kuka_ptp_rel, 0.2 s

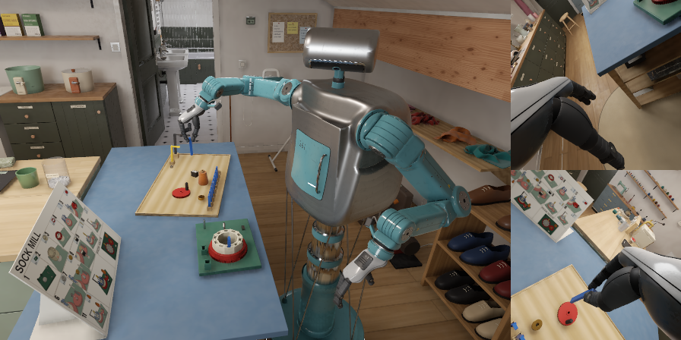R joints 38 84 -27 125 63 -73 49, 433 -387 298, 1 1 -100, 99 -14 1, 0, tips 15 36 124, 16 55 125, 7 44 63. L joints -45 14 34 144 38 -73 -4, 191 365 90, -14 -3 -99, -99 -5 14, 96, tips 15 12 123, 21 -106 124, 4 -106 125. Torso joints 393. Base. Camera 725 846 794, -38 -81 -45, -91 42 1

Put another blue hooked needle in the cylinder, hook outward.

R: PTP_REL {A1 6.54, A2 -12.06, A3 -4.80, A4 -0.52, A5 -5.61, A6 -7.32, A7 -1.45}
L: PTP_REL {A1 -0.09, A2 -0.06, A3 0.02, A4 0.05, A5 0.01, A6 0.06, A7 -0.04}
